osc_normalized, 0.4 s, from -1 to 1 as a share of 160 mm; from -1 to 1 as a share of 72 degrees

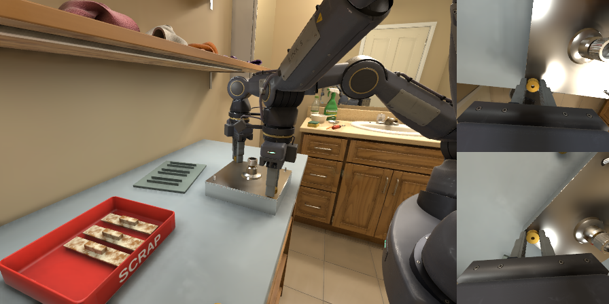R 609 73 60, 0 0 -100, -89 45 0, 24. L 411 181 61, 0 0 -100, 34 -94 0, 25. Base. Camera 185 593 301, 63 -71 -31, -74 -68 3

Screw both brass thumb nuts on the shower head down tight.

[-0.004, 0.002, 0.006, -0.003, 0.000, -0.044, 0.37, -0.004, 0.001, 0.005, -0.006, 0.000, -0.047, 0.37, 0.000, 0.000, 0.000]
